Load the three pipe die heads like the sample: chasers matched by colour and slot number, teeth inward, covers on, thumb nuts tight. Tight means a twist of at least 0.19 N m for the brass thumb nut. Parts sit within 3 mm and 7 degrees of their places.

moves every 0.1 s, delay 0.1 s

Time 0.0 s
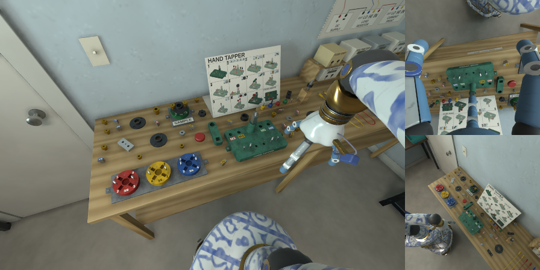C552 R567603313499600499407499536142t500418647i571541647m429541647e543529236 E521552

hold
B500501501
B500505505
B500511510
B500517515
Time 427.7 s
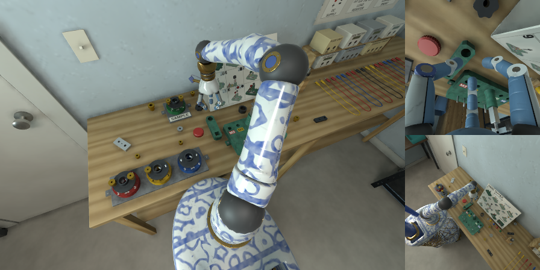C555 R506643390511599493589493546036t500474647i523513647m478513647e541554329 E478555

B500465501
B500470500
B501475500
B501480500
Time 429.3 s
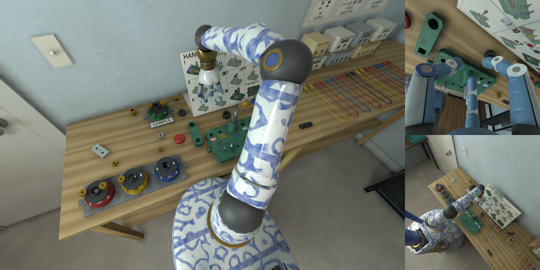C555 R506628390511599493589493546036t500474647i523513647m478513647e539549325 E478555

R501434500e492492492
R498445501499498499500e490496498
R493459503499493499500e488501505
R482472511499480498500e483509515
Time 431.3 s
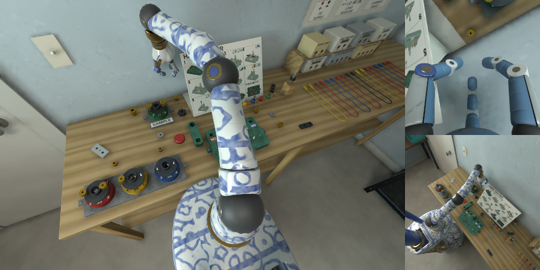C555 R458622419504596526422487561036t500474647i523513647m478513647e509569343 E478555

R500566500e513519512
R500553500
R501538500
R501520500
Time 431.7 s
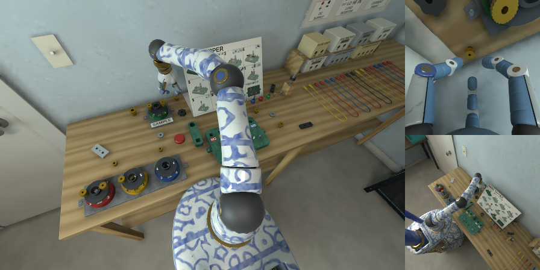C555 R458648419504597525422487561036t500474647i523513647m478513647e515577347 E478555

hold
hold
hold
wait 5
R503506503501500500500t500503499i497498499m504498499
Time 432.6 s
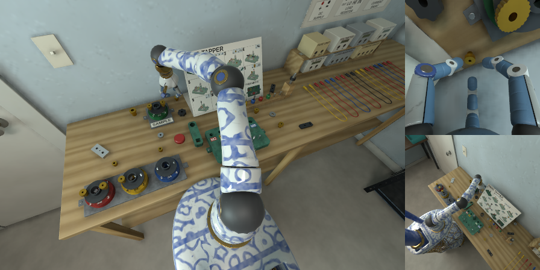C555 R458651419503597526422487561036t500474647i523513647m478513647e515578348 E478555

R505512506503500499500t500506498i492495497m508496497
R505515506t500502499i497498499m503498499
R504515505502500500500t500499501i501500501m498501501
R503514504t500498501m496502501
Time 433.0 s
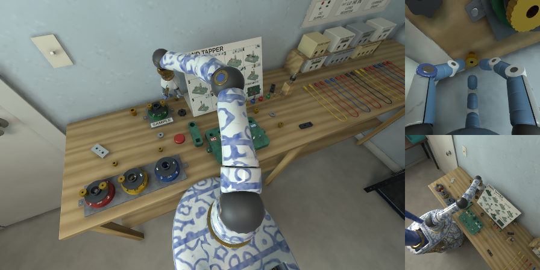C555 R459655421504596528422486561026t500478645i518510645m483510645e516580349 E478555

R501513504m497502501
R500512504i501501500
R500510503
R501505501
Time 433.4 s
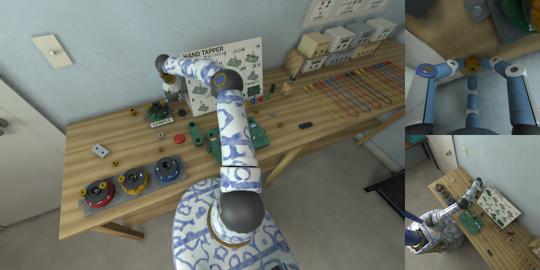C555 R460661423504596529422485561032t500476646i521512647m479512647e515582350 E478555

hold
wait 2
Rt500502500i498499500m503499500
Rt500505500i496497500m504497500
Rm505497500
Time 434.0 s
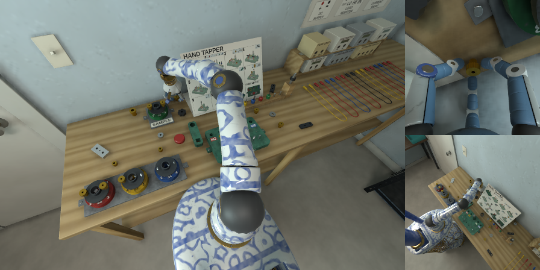C555 R460662423504596529422485561032t500476646i521512647m479512647e515583350 E478555

Rt500505500i496497500m505497500
Rt500505500i495498500m501500500
R500500500t500505500i499500499
Rt500504498i493497497m508496496
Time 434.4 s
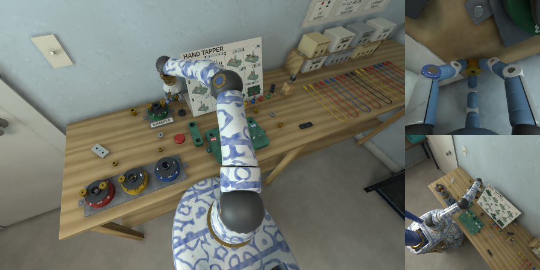C555 R460662423504596529422485561023t500482647i517510647m482510647e515583350 E478555

Rt500510494i484491491m518489490
Rt500513492i480488488m522487487
Rm520489489
hold
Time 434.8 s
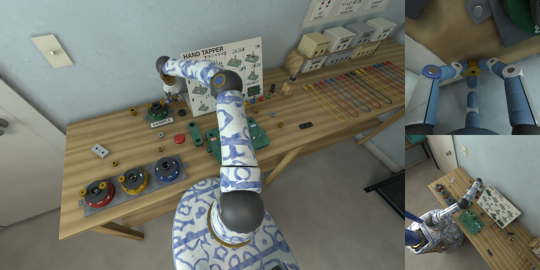C555 R460662423504596529422485561019t500483646i517509646m485508646e515583350 E478555

hold
R500486500t500514493i479489488e502497499
R500470500i478489487m520490489e501491497
R500453499e499483493
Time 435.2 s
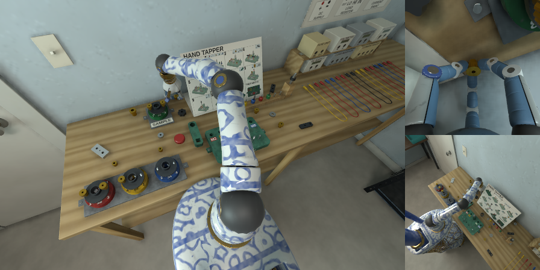C555 R460658423504596529422485561019t500484645i517509646m485508646e516583350 E478555

R499443497500497500500t500515492i477488486m521489488e499478491
R498443486499486500500t500516492i476487485m522489487e510473488
R496451475499474499500t500518490i474486482m525487484e521471485
R494464464499463499500i473486482e531475485
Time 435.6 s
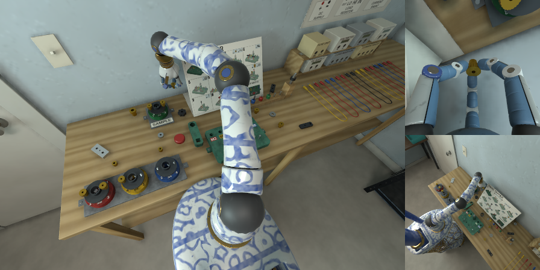C555 R460636419500596529414485550019t500484645i517509646m485508646e518573346 E478555

R492476457498455500500t500518490e536483488
R492485454498452500500m526488484e535491491
R492491454498451499500e530499495
R490495454498451499500e525506499
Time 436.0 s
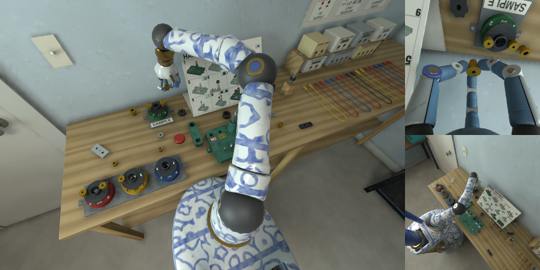C555 R456626401483596522402486488018t500484645i517509646m485507646e531565341 E478555

R490498454498451499500e519511503
R491500454498451499500e513514506
R490501454498451498500e507516508
R490501454498451498500i473485482m526490484e501517510
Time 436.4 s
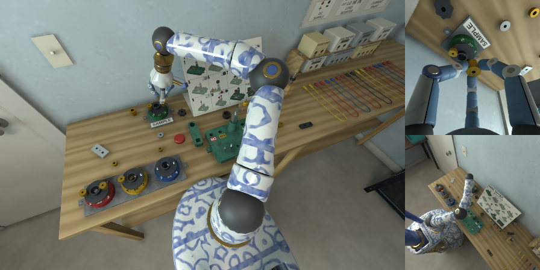C555 R452625384475597508427487433018t500484645i517509646m485507646e540568341 E478555

R489501454499451498500e496516510
R489501454499452499500e490514510
R489501453499451498500e485514510
R489501453499451498500e480512510
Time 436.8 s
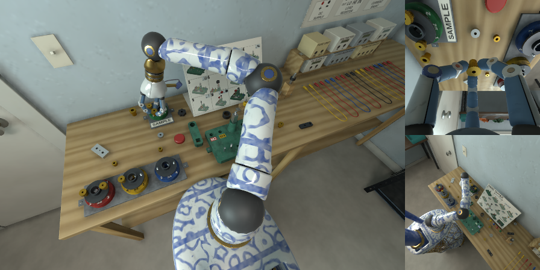C555 R448625361479597488497488401018t500484645i517508646m485508646e539574344 E478555

R488501453499451498500e476511510
R488501453500451499500e472510509
R488501453500451499500e469509507
R489500452501452499500e466508505
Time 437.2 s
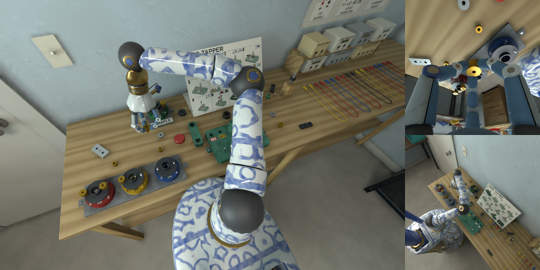C555 R444625341494598479564488424018t500484645i517508646m486509646e530578348 E478555

R489500452501452499500i471487481e464507503
R489505453501452499500e461508501
R489512454501453499500e461510500
R490525458500459500500e464516501
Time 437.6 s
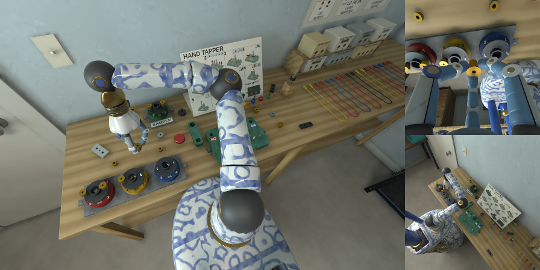C555 R441626323508598481596488475018t500484645i517508646m486509646e514581349 E478555

R492536465500466500500e470521502
R496537479500478500500
R498531491500490500500i471488482m525488485
R500518497
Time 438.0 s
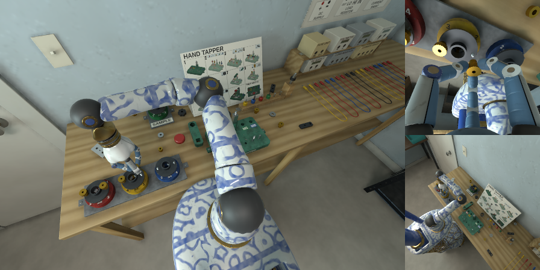C555 R438641309517598489596487526018t500484645i517508646m486509646e502589350 E478555

hold
hold
hold
R503501499501500500500
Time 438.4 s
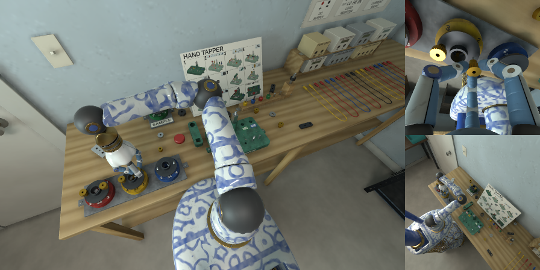C555 R438644308516598489595487527018t500485645i516510646m485508646e501591350 E478555

R505501498503501499500
R504501498t501516491i472485481m527489484
hold
hold
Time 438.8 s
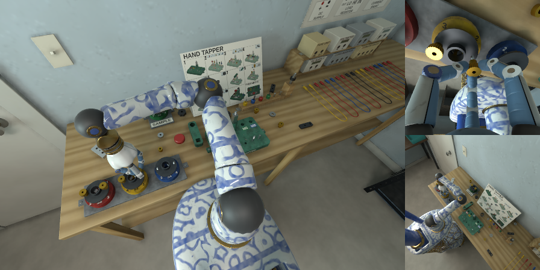C555 R439644308517598491595486526018t500485645i516510646m485508646e501590350 E478555

hold
R500500500500500499500
R500501500500501499500
R500502500
R500502500
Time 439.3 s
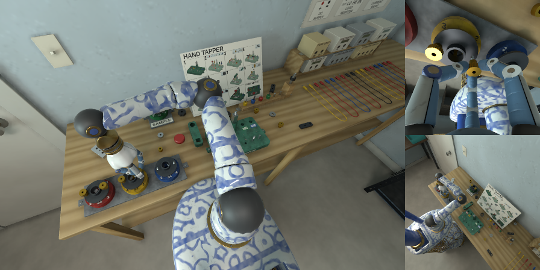C555 R439645308518598491596485525018t500485645i516510646m485508646e501590350 E478555

R500503500
R500503500t501516492m527490484
R500503500
R500503500
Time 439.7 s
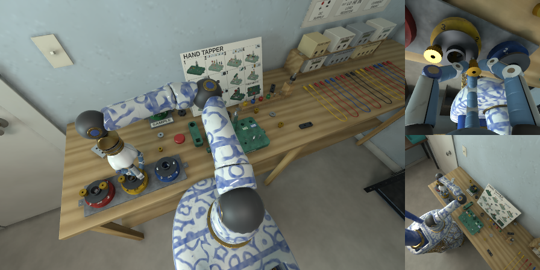C555 R439646308518598491596485525018t500485645i516510646m485508646e501590350 E478555

hold
hold
hold
R501501500
R500502500
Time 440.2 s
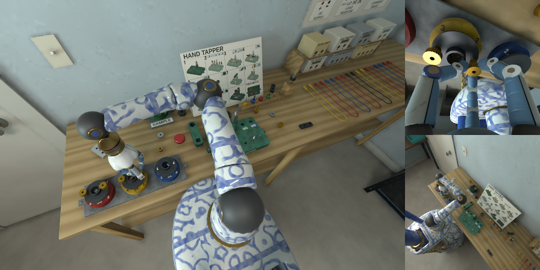C555 R439647308518598491596485525018t500485645i517509646m485509646e501591350 E478555

R500502500
R500502500
hold
hold
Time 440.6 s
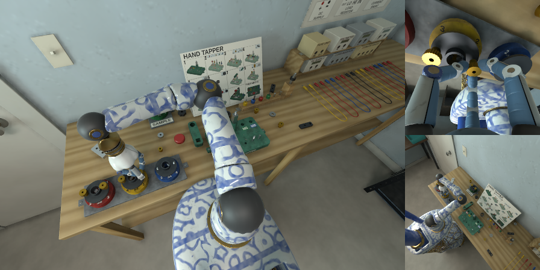C555 R439648308518598491596485525018t500485645i517509646m485509646e501591350 E478555

R501501500t500508496i484493492m515495493
Rt500499500i499500500m500499500
Ri501500500m499500500
Rt500498500i501500500m499501500
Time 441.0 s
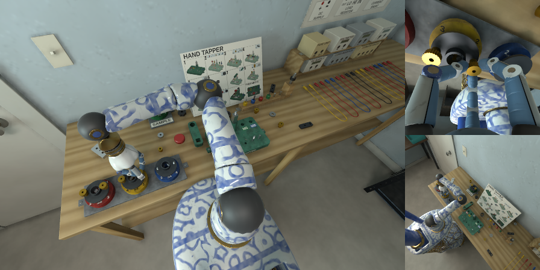C555 R439648308517598491596485525021t500484645i518510647m484509646e501591350 E478555

Rt500498500i501501499m499501500
Rt500497500i501501499m498502499
Rt500492501i504503499m494503500
Rt500490502m495503500
Rt500489503i502502501
Rt500493502
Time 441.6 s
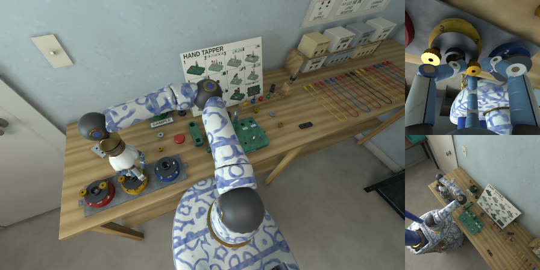C555 R439648308518598491596485525028t500481644i521512646m480512646e501591350 E478555

Rt500499500
Rt500502500i499500500
hold
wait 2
R501497499505500510500e513498502
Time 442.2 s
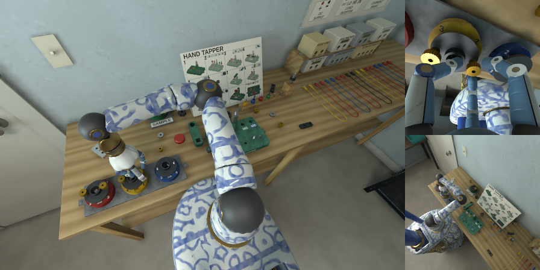C555 R439648308518598491596485525036t500474647i522513647m478513646e501591350 E478555

R501495499510501518500
R502497499507501514500
hold
R499501501500500501500
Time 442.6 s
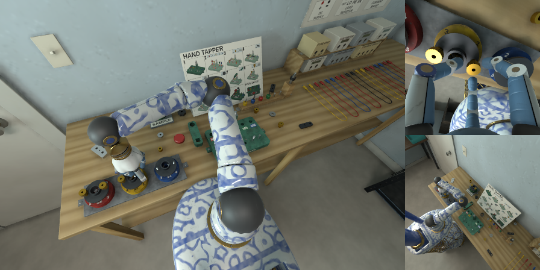C555 R439647308502600499597498524036t500474647i522513647m478513646e507589351 E478555

hold
hold
hold
Rt500503500i497498500m502499500
Rt500505500i495497500m504498500
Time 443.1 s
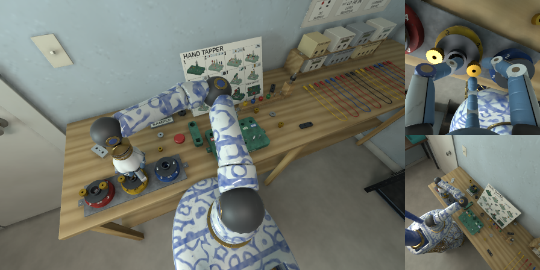C555 R439647308500600500597500524036t500474647i522513647m478513646e508589351 E478555

Rt500505500i495497500
Rt500505500i496497500m504497500
Rt500501500i498498499m501499500
Rt500507497i490494495m508495496
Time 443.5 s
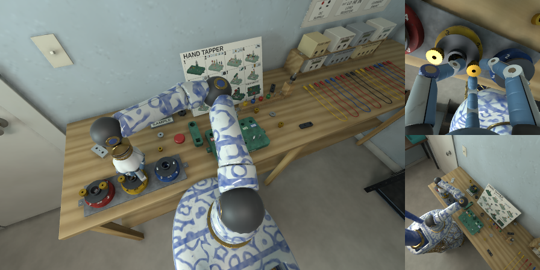C555 R439647308500600500597500524026t500479647i518511647m482511646e508589351 E478555

R500500499t500513493i482489489m516491490
R500501499t500516492i478488487m520488488
R500501498500504500500t500514493i477488486m520489488
R500501499500524500500t500515492i475487484m522488486
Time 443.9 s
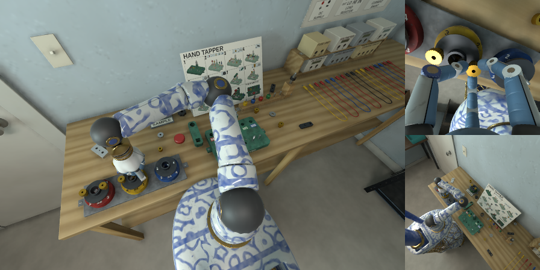C555 R439647308500600500597500524019t500484644i516509646m484509645e508589351 E478555

R500501500500545500500t500516492i473487483m523488486e502488497
R500501500499556500500m522487486
R500501500499558501500i472490483m521486486
R500500500500559501500t500515492i473491484m520486487e504480493
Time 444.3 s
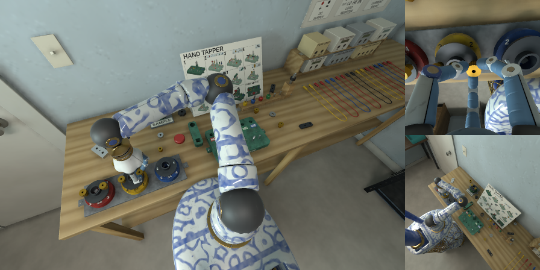C555 R439648308500600500598500480018t500485644i517506646m486510644e509585350 E478555

R500500500500559500500
R500501500499558500500t500514492i473492485m519487488
R500500500499558501500e504479490
R501500500499558501500i473493485
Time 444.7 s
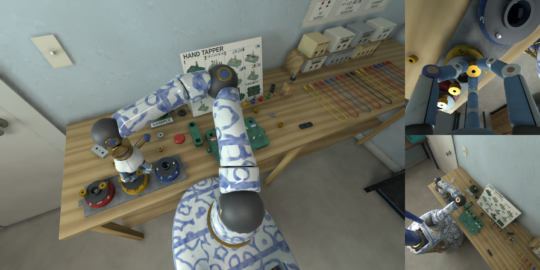C555 R439648308500600500548500412018t500485645i517506645m485509644e511575346 E478555

R501500500499558500500e502478487
R500500500500558500500t500516492i472492484m521487487
R500500499500558501500e501477484
R500500499500558501500
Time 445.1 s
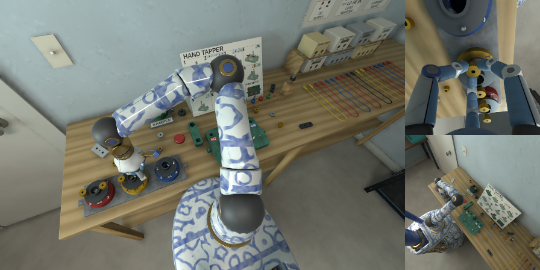C555 R440648308500600500455500411018t500484644i516508645m484508645e512565341 E478555

R500501500499558501500
R500500500499558501500t500515492i475490485m523490486e499477480
R500500500499558500500i477489486m523492487
R500500500499558500500t500513493i479488487m523494488e496478477
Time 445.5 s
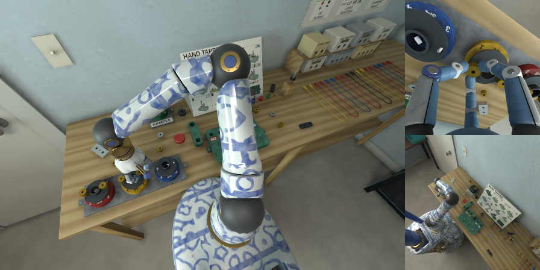C555 R440648308500600500403500476018t500485645i514511645m482505645e512555333 E478555

R500500499500558501500
R500500499500558501500i480488487m523494488e495479474
R500500499500558500500t500512494
R500500499499558500500m522494488
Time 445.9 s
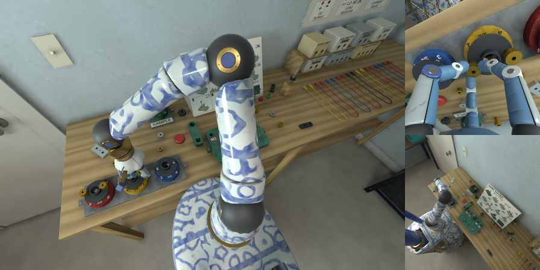C555 R440648308500600500418500558018t500485644i515510646m483507645e510545322 E478555

R500500499500558501500e493486475
R500500499500558501500i477490486m521490487
R499500499499558501500
R499500500499558500500i474493486m520488488
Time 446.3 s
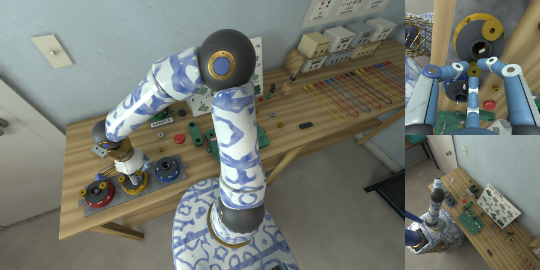C555 R440648307500600500491500600018t500485644i517507646m485511645e507539310 E478555

R499500500500557500500e493494482
R499500500500558500500i473493485m520487488
R500500500500558501500
R500500500500558500500
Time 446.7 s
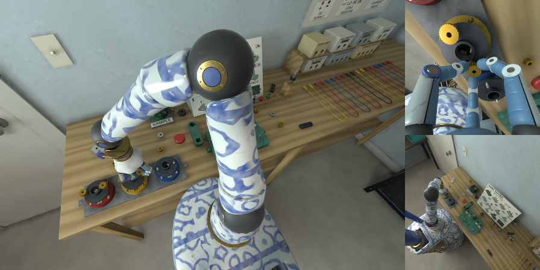C555 R439648308500600500569500572018t500485644i517508646m485510645e504536302 E478555

R500500499500554500500i475493486m520489488
R500500499500534500500
R501500498500512500500
hold
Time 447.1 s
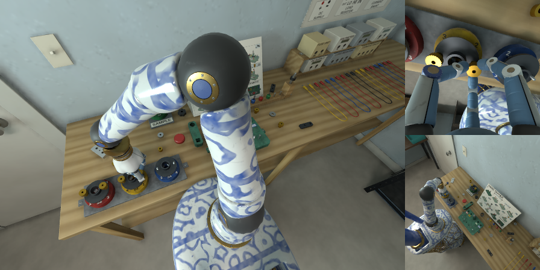C555 R439648308500600500600500509018t500485644i517508646m485510645e501534296 E478555

Rt500511494i475494486
Rt500508496i480496491m515492492
Rt500503499i493498498m505497498
R500500498500498500500t500499500i501500500m499500500
R500499499500496500500t500499500m499501500
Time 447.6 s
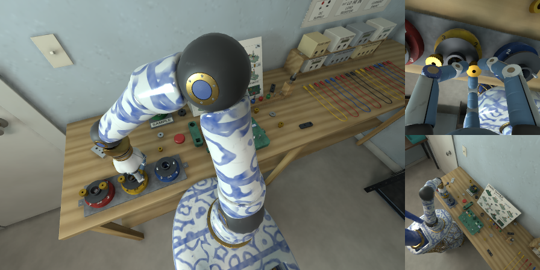C555 R439648308500600500600500507020t500484645i518508647m485510645e502534296 E478555

R501499499500494500500t500498500i500501499m498501500
R501500499500488500500t500498500i501501499m498501500
R501500499500479500500t500496500i502502500m497502500
R500500499500464499500t500497500i502501500m498501500
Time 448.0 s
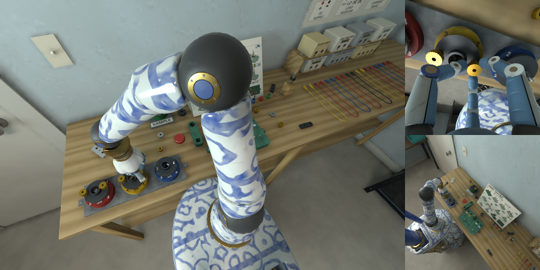C555 R439648308500600500598500520025t500482645i520510646m482511645e502534296 E478555

R501500499500450499500
R501500500500444500500t500498500i501501500m499500500
R501500500500442500500t500497501m498500501
R501500500500442500500t500497501i500502500e506505517
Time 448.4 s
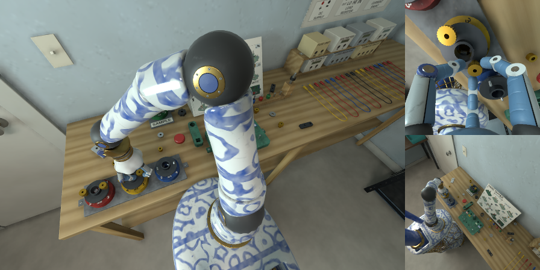C555 R439648307500600500560500580030t500479645i522511646m481512645e503535299 E478555

R501500501500442499500t500497501m498501501
R502500501501442499500e507508521
R501500500500442500500
R501500501500443500500t500499500m499500500
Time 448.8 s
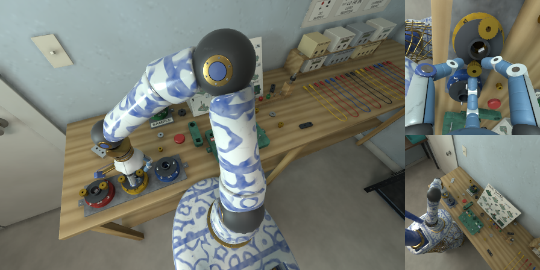C555 R440648307500600500488500599033t500476646i522512646m479513646e506537307 E478555

R500500502500443500500m499500500e508513525
R500500501500442499500
R500500501500442499500e507518529
R500500501501443500500
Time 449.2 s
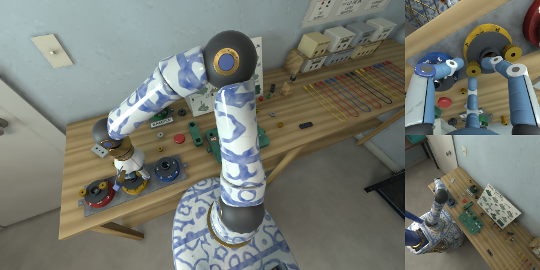C555 R440648308500600500417500556034t500475646i522513646m478513646e509542317 E478555

R500500501501443500500e506521528
R500500501500442499500
R499500501500442499500
R499500500501443499500e501524523
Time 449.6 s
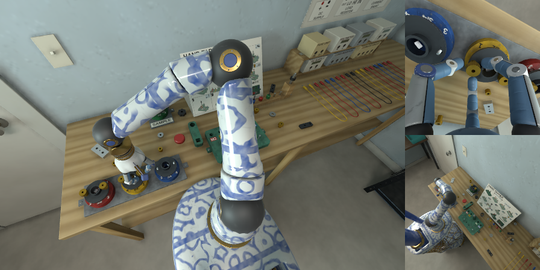C555 R440648308500600500407500464035t500475646i522513646m478513646e512551329 E478555

R499500500501443500500
R499500501500442500500
R499500500501442499500e499525519
R499501499501442499500
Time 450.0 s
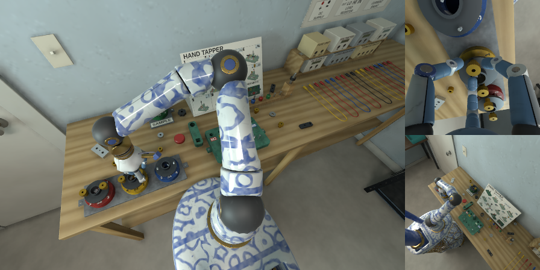C555 R440647309500600500466499406035t500475646i522513646m478513646e512562338 E478555

R499501499501446500500
R500501500500466500500
R500500500e499507504
hold
